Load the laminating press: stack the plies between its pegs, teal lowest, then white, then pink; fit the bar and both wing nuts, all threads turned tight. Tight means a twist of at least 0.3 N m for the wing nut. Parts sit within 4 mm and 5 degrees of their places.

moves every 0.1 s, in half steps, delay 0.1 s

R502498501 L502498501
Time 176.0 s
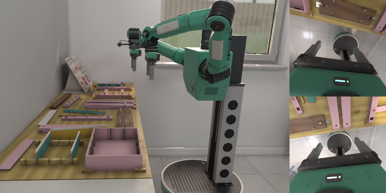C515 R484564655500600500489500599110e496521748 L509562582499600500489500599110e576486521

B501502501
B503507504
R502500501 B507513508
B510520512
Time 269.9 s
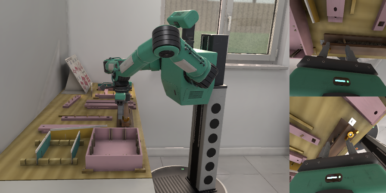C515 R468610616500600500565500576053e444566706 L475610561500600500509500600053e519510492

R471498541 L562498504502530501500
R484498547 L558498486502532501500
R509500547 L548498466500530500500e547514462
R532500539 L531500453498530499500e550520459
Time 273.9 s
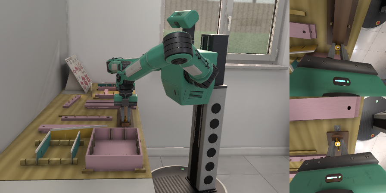C515 R474612628500600500600500501018e447569717 L480611550501600501598500481017e530516482

R502500501500582500500 L498498499499584502500
R502498501499560502500 L498498499499562502500
R502498501499550502500 L498498499501548502500
R502498501499546502500 L499498502502544501500
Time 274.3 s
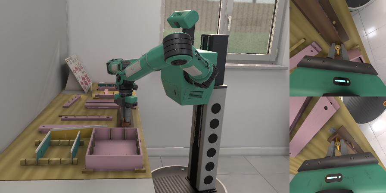C515 R473612628500600500585500447018e447570716 L480611550500600501572500431017e530517482

R502498501499546502500 L499498502500546500500
R502498501499544502500 L499498502499546502500e493486510
R502498501499546502500 L499498502499544502500
R502500501500546500500 L500498500499544502500
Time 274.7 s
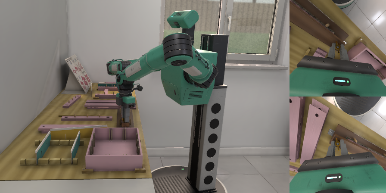C515 R473612628499600500562501421018e448571716 L480611550500600501547501412017e530515483

R502500501500546500500 L500498500500548500500
R502500501500544500500 L500498500500546500500
R502500501500534500500 L500498500500536500500
R502498501500496500500 L502498501500496500500
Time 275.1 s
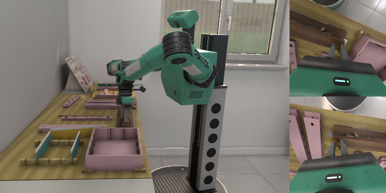C515 R474612628500600500533500406017e448572716 L480612550500600501518501402017e530516482

hold
hold
hold
hold
R502498501500496500536 L502498501500500500536
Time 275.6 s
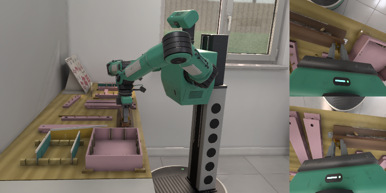C515 R474612628500600500536500407017e448572716 L480612550500600501522501403017e530515483

hold
hold
hold
hold
